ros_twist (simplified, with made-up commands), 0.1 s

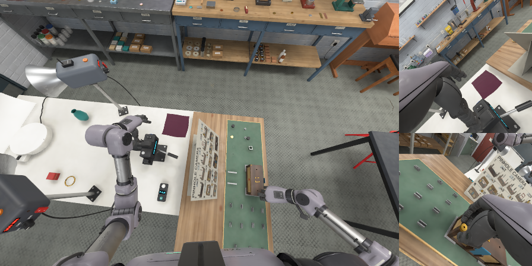R 138 -369 115, 3 -1 -100, 8 100 0, 24, tips 15 27 124, 22 66 125, 5 66 126, -11 40 66, -27 38 59. L 481 270 319, 0 0 -100, -94 34 0, 96, tips 15 12 123, 26 -105 124, 5 -106 125, -16 -106 122, -40 -102 103. Base. Head -3 69. Camera 216 -3 939, 36 -2 -93, -5 -100 0

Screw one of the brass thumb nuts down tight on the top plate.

right_twist: {linear: {x: 0.000, y: 0.000, z: 0.000}, angular: {x: -0.03, y: -0.01, z: 1.87}}
right_gripper: {position: 0.024}
right_thumb: {thumb_x: 0.000, thumb_y: 0.000, thumb_z: 0.000}
right_index: {index_x: 0.000, index_y: 0.000, index_z: 0.000}
right_middle: {middle_x: 0.000, middle_y: 0.000, middle_z: 0.000}
right_ring: {ring_x: 0.000, ring_y: 0.000, ring_z: 0.000}
right_little: {little_x: 0.000, little_y: 0.000, little_z: 0.000}
left_twist: {linear: {x: 0.000, y: 0.000, z: 0.000}, angular: {x: 0.00, y: 0.00, z: 0.00}}
left_gripper: {position: 0.096}
left_thumb: {thumb_x: 0.000, thumb_y: 0.000, thumb_z: 0.000}
left_index: {index_x: 0.000, index_y: 0.000, index_z: 0.000}
left_middle: {middle_x: 0.000, middle_y: 0.000, middle_z: 0.000}
left_ring: {ring_x: 0.000, ring_y: 0.000, ring_z: 0.000}
left_little: {little_x: 0.000, little_y: 0.000, little_z: 0.000}
cmd_vel: {linear: {x: 0.000, y: 0.000}, angular: {z: 0.00}}
head: {pan: 0.00, tilt: 0.00}
